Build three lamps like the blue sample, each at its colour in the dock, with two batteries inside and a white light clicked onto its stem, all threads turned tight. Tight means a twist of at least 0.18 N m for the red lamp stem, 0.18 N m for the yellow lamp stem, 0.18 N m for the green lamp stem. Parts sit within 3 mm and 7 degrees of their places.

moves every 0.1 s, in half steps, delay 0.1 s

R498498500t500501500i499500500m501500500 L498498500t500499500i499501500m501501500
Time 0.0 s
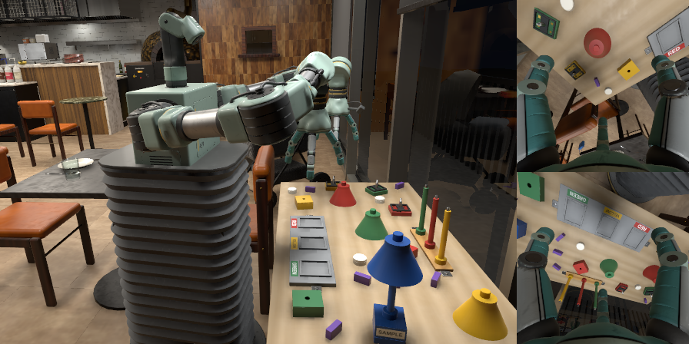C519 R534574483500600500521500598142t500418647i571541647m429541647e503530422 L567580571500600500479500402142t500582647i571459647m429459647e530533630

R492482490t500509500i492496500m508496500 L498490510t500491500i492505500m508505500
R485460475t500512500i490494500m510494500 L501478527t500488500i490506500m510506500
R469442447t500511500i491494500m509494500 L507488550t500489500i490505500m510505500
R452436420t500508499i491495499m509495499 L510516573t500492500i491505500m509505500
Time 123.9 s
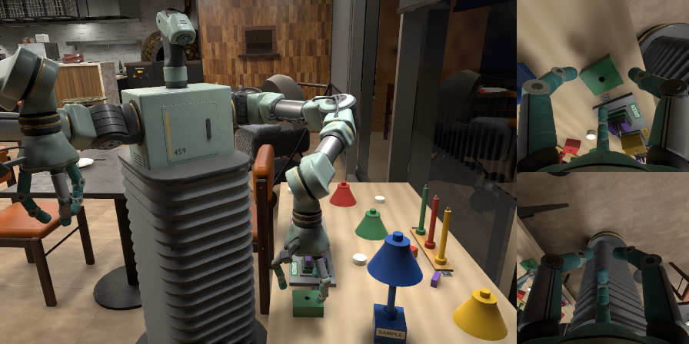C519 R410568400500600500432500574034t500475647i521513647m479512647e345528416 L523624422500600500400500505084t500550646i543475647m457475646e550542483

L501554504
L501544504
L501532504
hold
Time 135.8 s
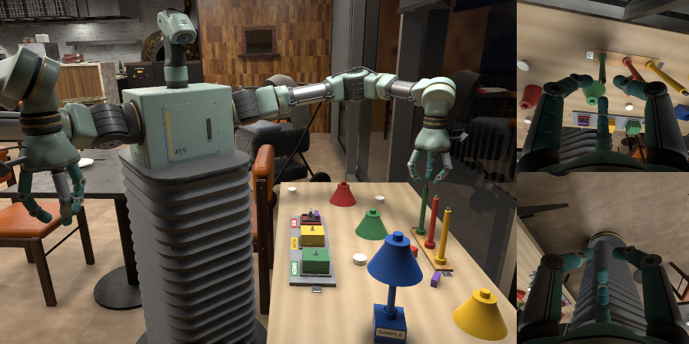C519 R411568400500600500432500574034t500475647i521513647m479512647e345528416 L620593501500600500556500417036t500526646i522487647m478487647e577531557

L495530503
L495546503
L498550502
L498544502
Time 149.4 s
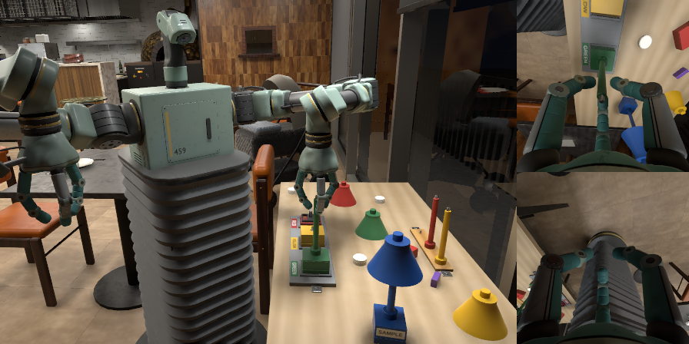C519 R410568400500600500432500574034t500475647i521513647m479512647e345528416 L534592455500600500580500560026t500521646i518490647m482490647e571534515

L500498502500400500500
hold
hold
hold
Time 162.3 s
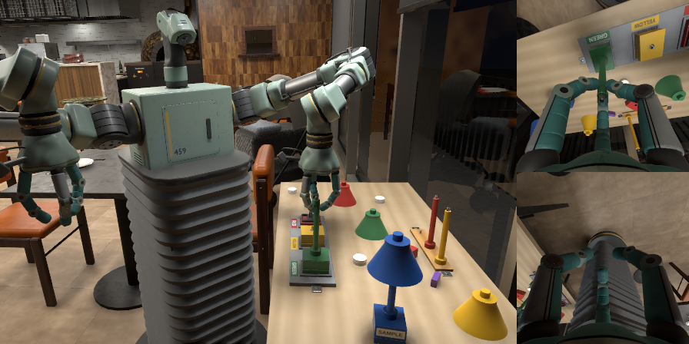C519 R410568400500600500432500574034t500475647i521513647m479512647e345528416 L534592455500600500482500598009t500513646i513494646m491495645e566515516

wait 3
L500494502
hold
hold
L499494504500454500500t500496498i496504497m503501498e495494495
L499494504500410500500t500499500i499500500m500501500
L499496504500374500500t500502500i501499500m499500500
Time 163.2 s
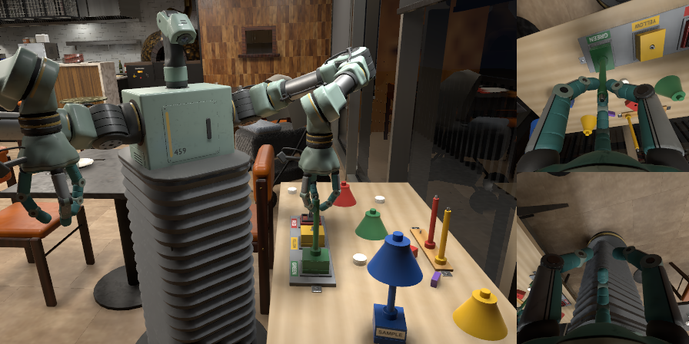C519 R411568400500600500432500574034t500475647i521513647m479512647e345528416 L534592455500600500477500597010t500513646i514494646m491494645e566514515

L499496504500362500500t500503500i501498500m497499500
L499498504500358500500t500504500i502498500m496498500
L500498502500356500500t500504500i503498500m496498500
L502498502498356500500
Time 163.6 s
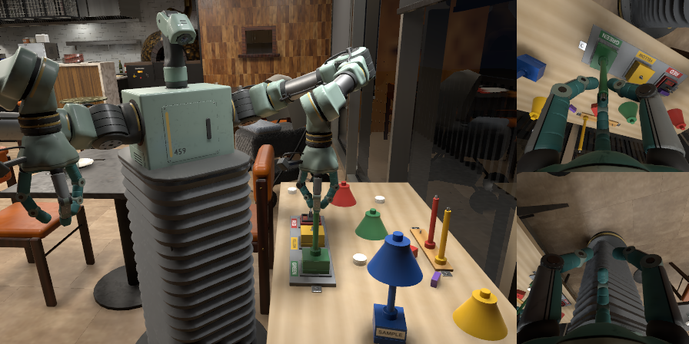C519 R410568400500600500432500574034t500475647i521513647m479512647e345528416 L534591455500600500417500556015t500517646i515493646m489493645e566515515

L502498502498356500500m497498501
L499498504500358500500t500501500i501499500m496498501
L499500504500358500500t500501500i501498500
L499498504500358500500m497498501
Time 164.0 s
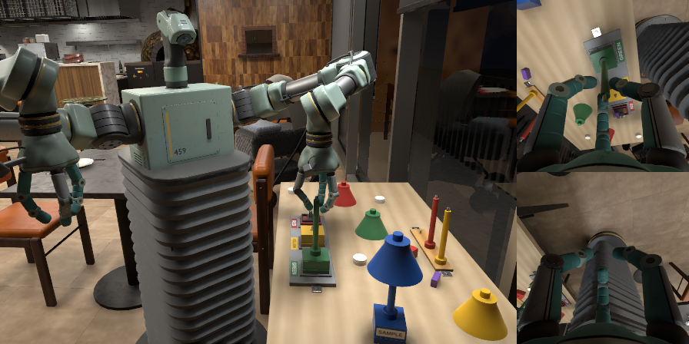C519 R410568400500600500432500574034t500475647i521513647m479512647e345528416 L534591455500600500402500478022t500519646i518491646m485491645e567517516

L499498504500356500500t500501500i500499500
L502498502500356500500
L502498502498356500500
L502498502498358498500
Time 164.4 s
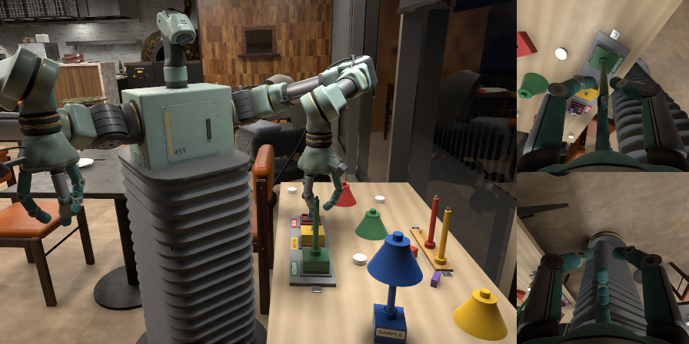C519 R410568400500600500432500574034t500475647i521513647m479512647e345528416 L534591455500600500449500414025t500520646i518490646m483490646e568520516

L499498504500358500500
L499498504500358500500
L499498504500356500500
L500498502500356500500
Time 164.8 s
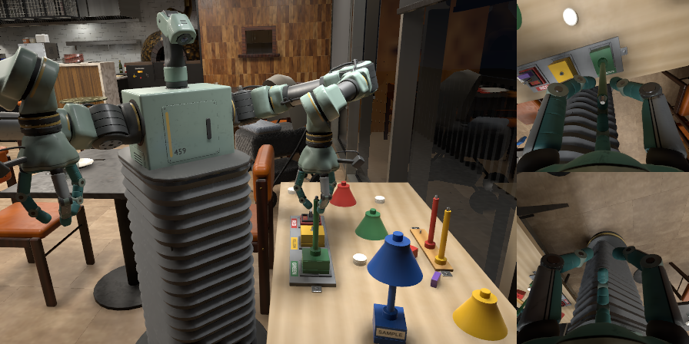C519 R410568400500600500432500574034t500475647i521513647m479512647e345528416 L534591455500600500528500404026t500521646i518490646m482490646e569524516

L500498502500356500500
L500498502500356500500
L502498502500358500500
L501498504500358500500e503520496
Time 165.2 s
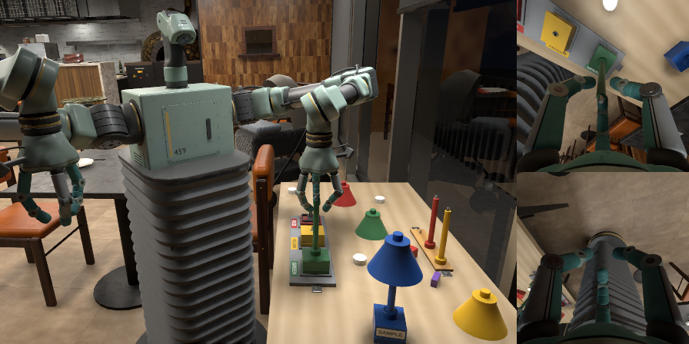C519 R410568400500600500432500574034t500475647i521513647m479512647e345528416 L534591455500600500589500455026t500521646i518490646m482490646e570527515

L501498504500358500500
L499498504500356500500
L500498502500356498500
L500498502500356498500
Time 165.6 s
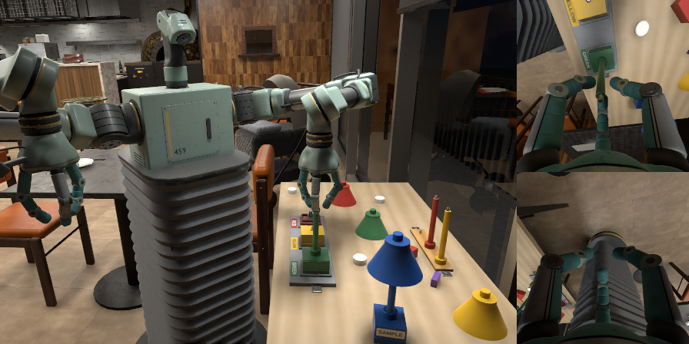C519 R410568400500600500432500574034t500475647i521513647m479512647e345528416 L534591455500600500597500524026t500521646i518490646m482490646e571531515

L500498502498364500500
L499498504498402500500
hold
hold
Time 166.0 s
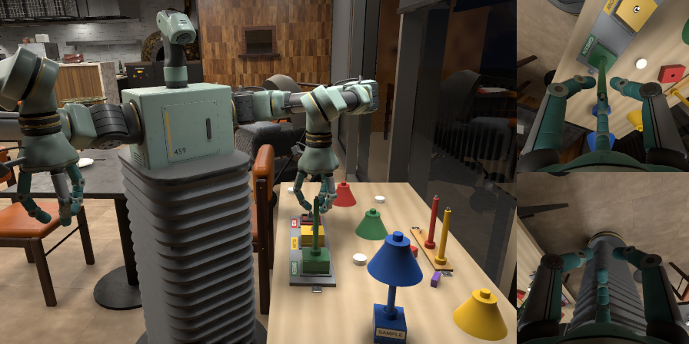C519 R410568400500600500432500574034t500475647i521513647m479512647e345528416 L534591455500600500545500589026t500521646i518490646m482490646e571535515

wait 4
L502498502
hold
hold
Lt500493500i493504500m504502500
Lt500490500i491505500
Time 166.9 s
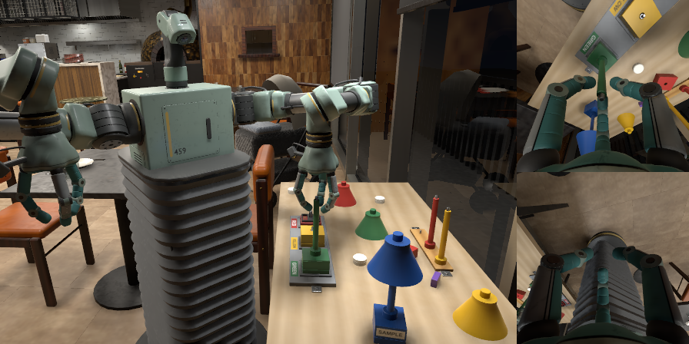C519 R410568400500600500432500574034t500475647i521513647m479512647e345528416 L534591455500600500538500593026t500521646i518490646m482490646e571536515

Lt500496500i496502500m504503500
Lt500496500i500500499m504503500
L501500504t500501500i501499499m504503500
Li498501499m501500500
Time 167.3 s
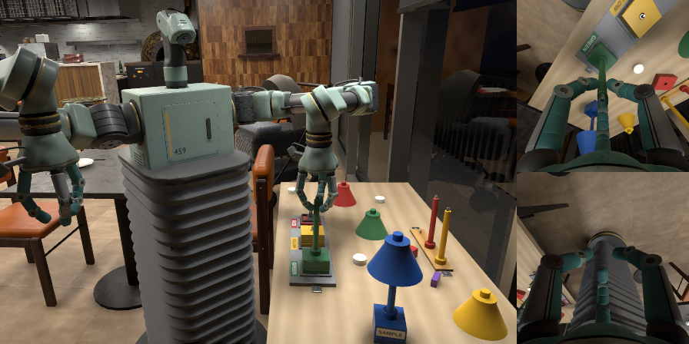C519 R410568400500600500432500574034t500475647i521513647m479512647e345528416 L534591455500600500538500593015t500514646i514492647m487492647e571536515

Lt500497498i492505497m504502497
Lt500494497i490506496m505503496
L500498502500524500500
L500496502500566500500t500494498i491505496m506503497
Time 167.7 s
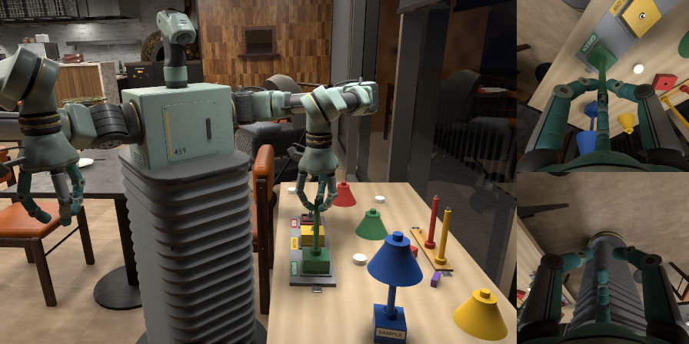C519 R410568400500600500432500574034t500475647i521513647m479512647e345528416 L534592455500600500538500593011t500513646i512493646m489494645e571536515

L500496502500608500500t500493497i490506495m508504496
L502496502500632500500t500492496i490507494m509504495
L502496502500640500500i492509494
L502498502500642500500m510502495
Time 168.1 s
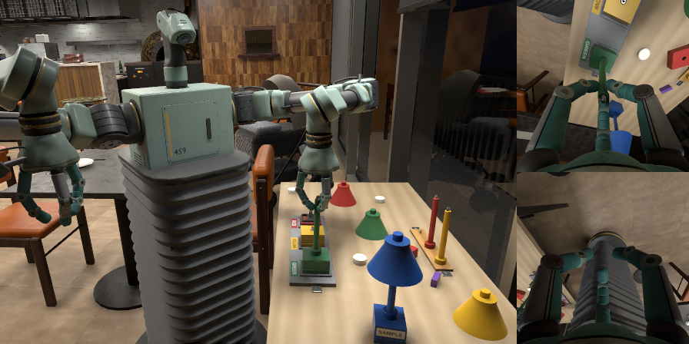C519 R410568400500600500432500574034t500475647i521513647m479512647e345528416 L534592455500600500577500564009t500513646i510491646m489495645e571533515

L500496502500642500500t500492496i491510494m512503494
L499496504500644500500t500490495i490511492m513504493
L499496504500644500500t500489494i488512491m515505492
L499496504500644500500
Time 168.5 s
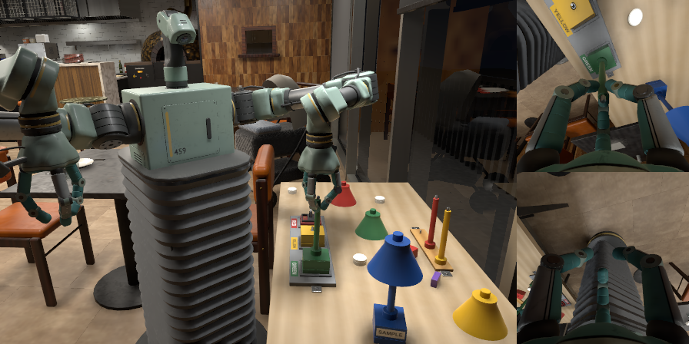C519 R410568400500600500432500574034t500475647i521513647m479512647e345528416 L534592455500600500599500489009t500512646i510492646m489495645e570529515

L500496502500644500500m514504492
L500496502500644500500i488513491
L502496502500644500500
L502496502500642500500
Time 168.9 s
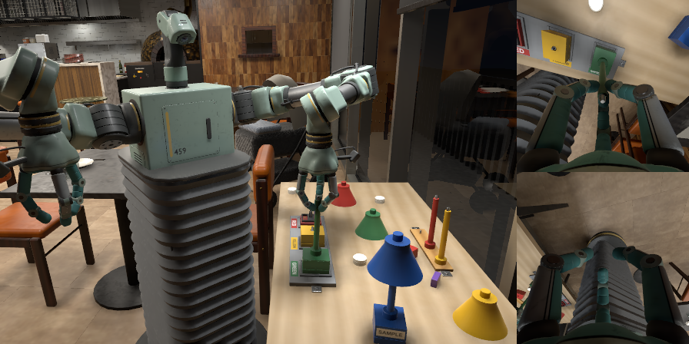C519 R410568400500600500432500574034t500475647i521513647m479512647e345528416 L534592455500600500559500420009t500512645i510492646m489495645e570525516

L501496504500642500500
L499496504500644500500
L499496504500644500500i489513491m514503493
L500496502500644500500e491476496
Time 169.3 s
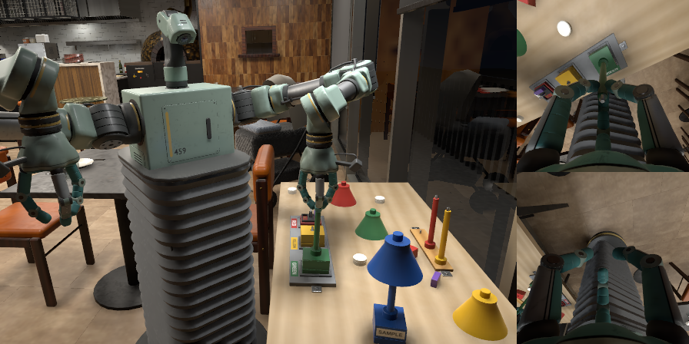C519 R410568400500600500432500574034t500475647i521513647m479512647e345528416 L534592455500600500482500402009t500512645i510492646m489495645e569522516

L500496502500642500500
L502496502500644500500
L501496504500644500500
L502496502500644500500
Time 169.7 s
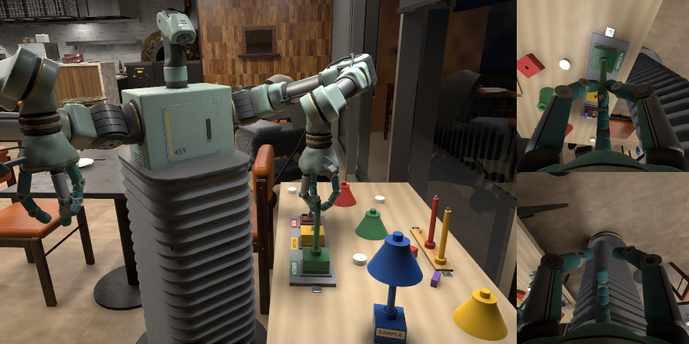C519 R410568400500600500432500574034t500475647i521513647m479512647e345528416 L534592455500600500416500446009t500512645i510492646m490495645e568518516

L499496504500642500500t499489494i488514491m514503493
L500496502500642500500
L500496502500644500500
L500496502500644500500
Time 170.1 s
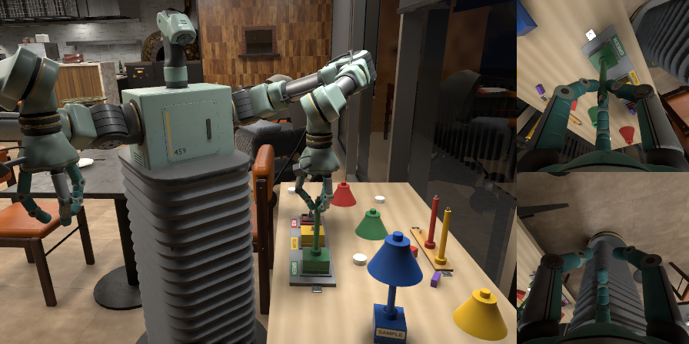C519 R410568400500600500432500574034t500475647i521513647m479512647e345528416 L534592455500600500403500524009t500512645i511493646m490495645e567516516

L499496504500644500500
L501496504500644500500
L501496504500620500500
L502496502500576500500
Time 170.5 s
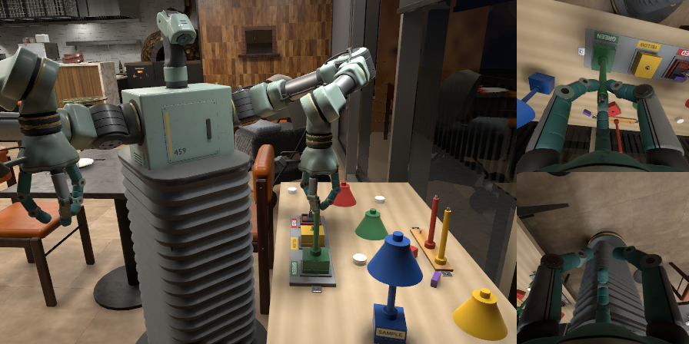C519 R410568400500600500432500574034t500475647i521513647m479512647e345528416 L534592455500600500451500587009t500512645i511493646m490494645e566515516

L500496502t499491496i490513492m511502495
Lt499493497i492512494m508501497
Lt499493497
Lt499492496i492510494
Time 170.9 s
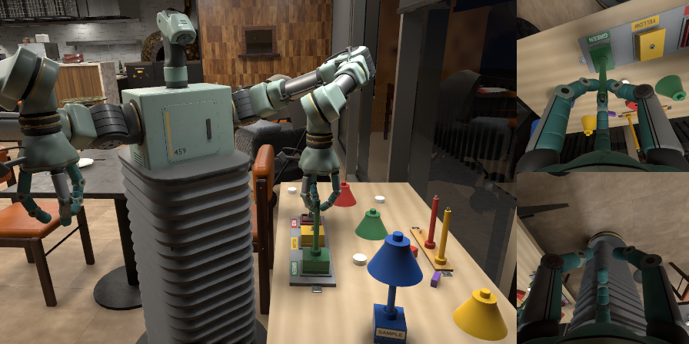C519 R410568400500600500432500574034t500475647i521513647m479512647e345528416 L534592455500600500482500598009t500513646i512494646m491494645e566514516

L501496504500492500500t499494497i493508495m505501498
L501496504500456500500t500498499i497502498m501501499
L501496504500416500500t500501500i500499500m499500500
L500498502500384500500t500502500i501499500m498499500
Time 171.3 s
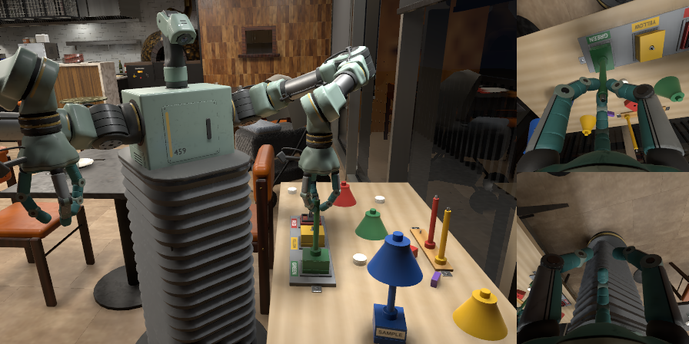C519 R410568400500600500432500574034t500475647i521513647m479512647e345528416 L534592455500600500476500597010t500514646i513494646m491493645e566514516

L500498502500370500500t500503500i502498500m497499500
L500498502500364500500t500504500i503498500m496498500
L502498502500364500500t500505500i504497500m494498501e502508498
L501498504500364500500m494498501
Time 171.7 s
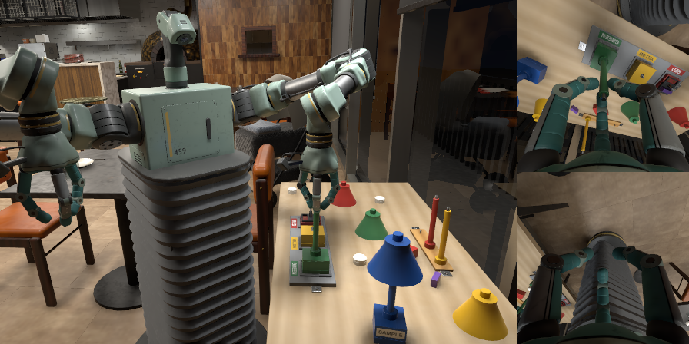C519 R410568400500600500432500574034t500475647i521513647m479512647e345528416 L534592455500600500420500560016t500518647i515493647m489492645e567516516

L499498504500364500500t500502500i502498500
L499498504498364500500m497499501
L499498504498362498500
L502498502500362498500
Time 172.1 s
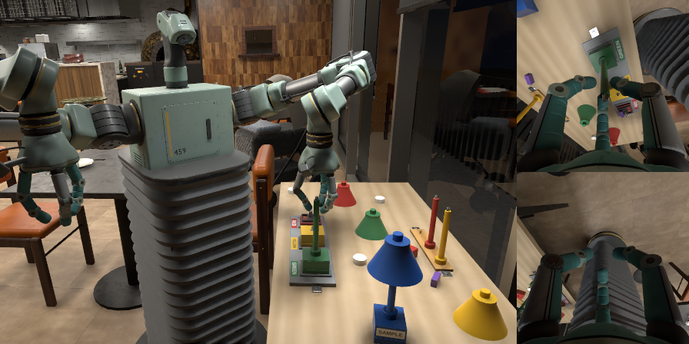C519 R410568400500600500432500574034t500475647i521513647m479512647e345528416 L534592455500600500401500486025t500521647i518490647m483490646e567517516

L500498502500362500500
L500498502500364500500
L499498504498364500500
L501496504498364500500
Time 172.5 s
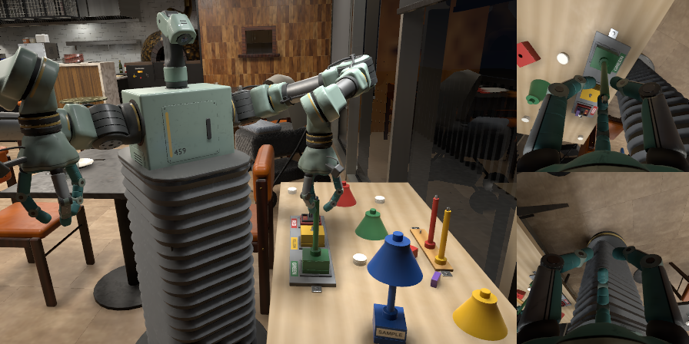C519 R410568400500600500432500574034t500475647i521513647m479512647e345528416 L534592455500600501440501420026t500521647i518490647m482490647e568520516

L501498504498364500500
L501498504500364500500
L500498502500364500500
L500498502500364500500
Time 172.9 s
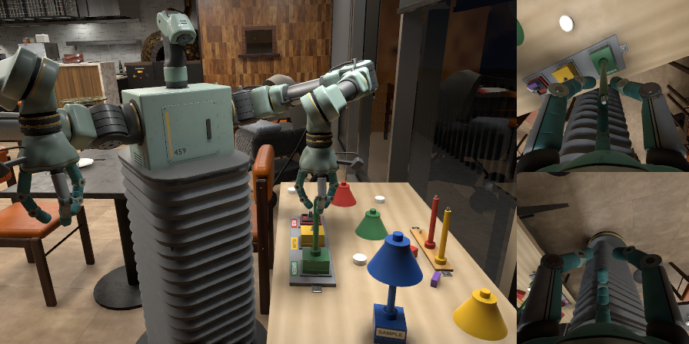C519 R410568400500600500432500574034t500475647i521513647m479512647e345528416 L534592455500600500513500401026t500521647i518490647m482490647e569523516

L500498502500362500500e503516496
L500498502500362500500
L499498504500364500500
L499498504500364500500
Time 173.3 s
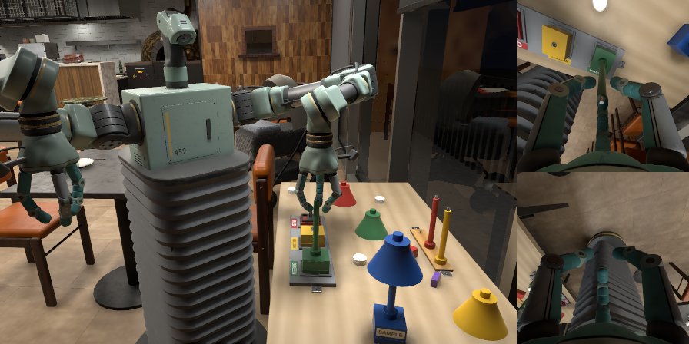C519 R410568400500600500432500574034t500475647i521513647m479512647e345528416 L534592455500600500579500439026t500521647i518490647m482490647e570526516

L502498502498364500500
L500498502500364500500
L502498502500370500500
L499498504500406500500
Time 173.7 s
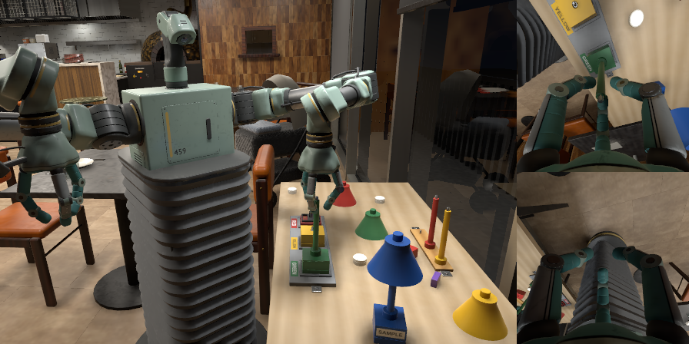C519 R410568400500600500432500574034t500475647i521513647m479512647e345528416 L534591455500600500599500512026t500521647i518490647m482490647e571529516

hold
L499498504
hold
L502498502500498500500
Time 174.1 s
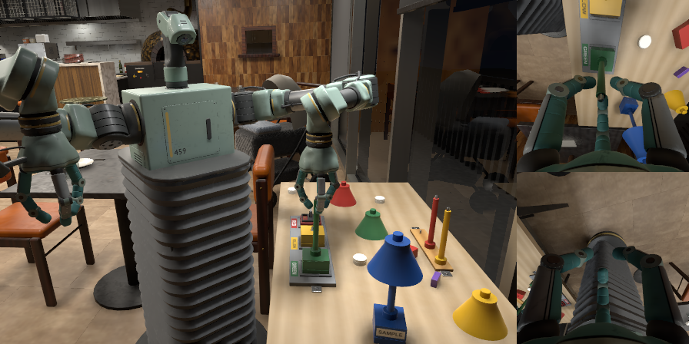C519 R410568400500600500432500574034t500475647i521513647m479512647e345528416 L534592455500600500586500551026t500521647i518490647m482490647e571532515

hold
hold
Lt500495500i496502500m504503500
hold
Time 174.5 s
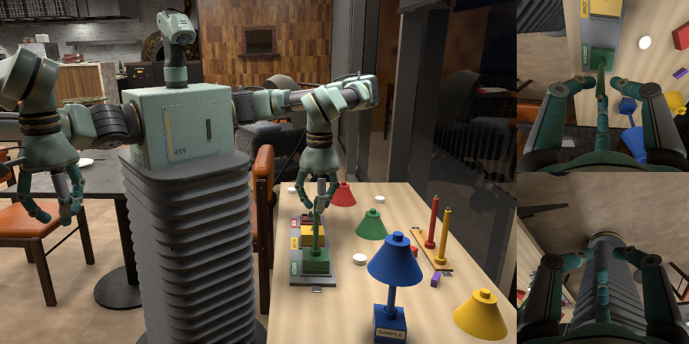C519 R410568400500600500432500574034t500475647i521513647m479512647e345528416 L534592455500600500586500551026t500521647i518490647m482490647e571532515

Lt500495500i495502500m504503500
Lt500495500i495503500m505503500
Lt500495500i499500500m505502500
Lt500497499i496503498m504502498
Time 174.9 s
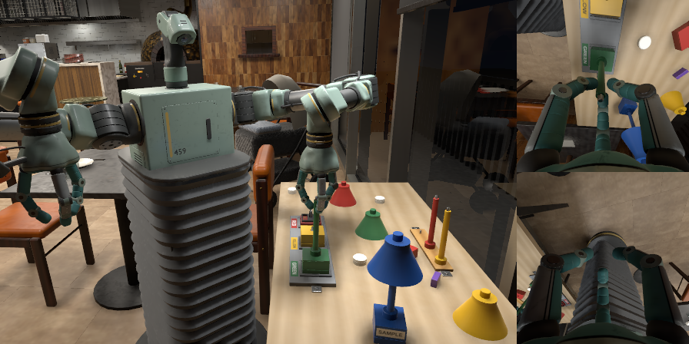C519 R410568400500600500432500574034t500475647i521513647m479512647e345528416 L534592455500600500586500551016t500515647i514492647m487493647e571532515

Lt500495496i491505494m508504494
Lt500494496i488507493m510506493
L499498504i489506494
Li490505495m508504496
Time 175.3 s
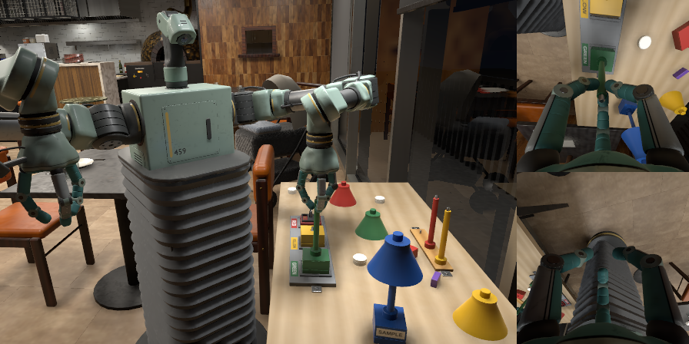C519 R410568399500600500432500574034t500475647i521513647m479512647e345528416 L534592455500600500586500551010t500512645i513493646m489495645e571532515

L497496504500524500500
L499496504500566500500
L499496504500604500500m509504495
L499496504500626500500
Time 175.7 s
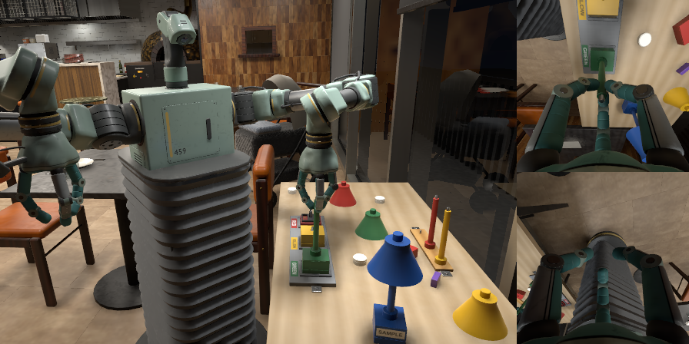C519 R410568400500600500432500574034t500475647i521513647m479512647e345528416 L534592455500600501592500540010t500512645i512493646m489495645e571531515

L500496502500634500500
L500496502500636500500i493507495m511501495
L502496502500638500500
L502496502500638500500t500494497i492508495m512501495
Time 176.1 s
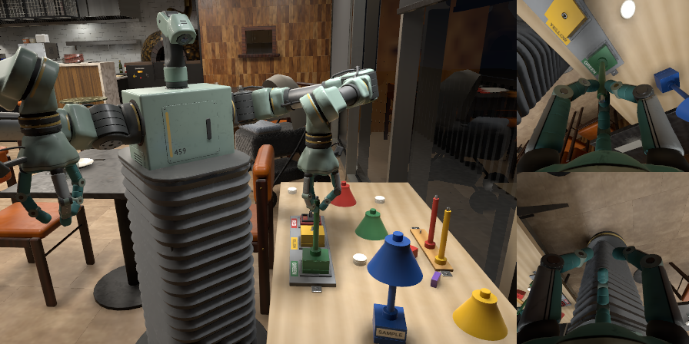C519 R410568400500600500432500574034t500475647i521513647m479512647e345528416 L534592455500600501595500468010t500512645i511492646m488496645e570528515

L501496504500638500500
L499496504500638500500t500493496i490509493m513502493
L499496504500638502500t500492495i489510492m515503492
L499496504500638500500i488511492
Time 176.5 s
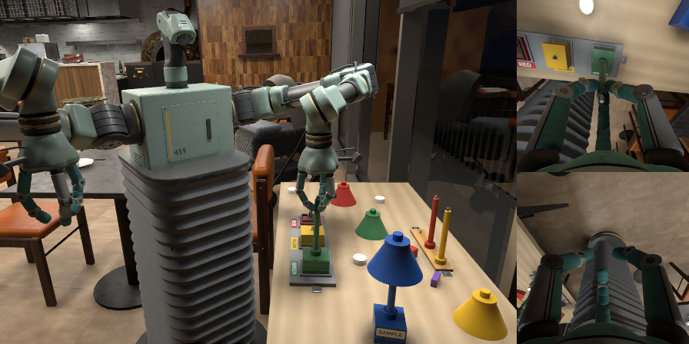C519 R410568400500600500432500574034t500475647i521513647m479512647e345528416 L534592455501600500545500411009t500511645i512492646m489495645e569524516

L502496502500638500500
L502496502500638500500
L502496502500636500500e493478497
L499496504500636500500
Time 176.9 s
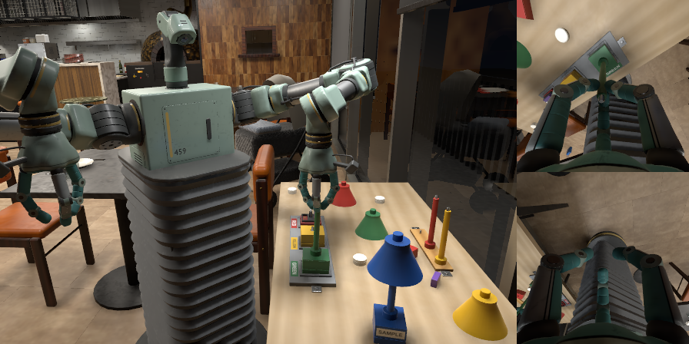C519 R410568400500600500432500574034t500475647i521513647m479512647e345528416 L534592455501600500468500405009t500512645i512493646m489496645e569521516

L499496504500638500500
L499496504500638500500
L500496502500638500500
L500496502500638500500
